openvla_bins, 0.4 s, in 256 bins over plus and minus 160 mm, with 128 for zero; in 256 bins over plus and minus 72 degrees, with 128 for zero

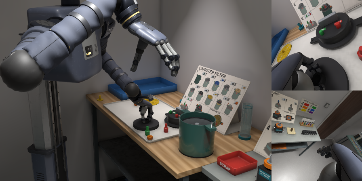R 51 -59 889, 1 95 31, 95 8 -29, 96, tips 15 -12 123, 21 106 124, 4 106 125, -13 107 122, -28 104 102. L 58 160 1752, 1 95 31, -60 25 -76, 28, tips 15 -24 125, 24 -66 126, 6 -67 126, -10 -40 63, -21 -39 57. Base. Camera 1578, -1 -95 -31

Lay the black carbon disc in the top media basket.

128 128 128 128 128 128 255 128 128 128 128 128 128 128 128 128 128 128 128 128 128 128 128 115 124 128 129 128 32 128 125 127 128 129 127 129 129 127 128 128 125 127 128 127 128 128 128
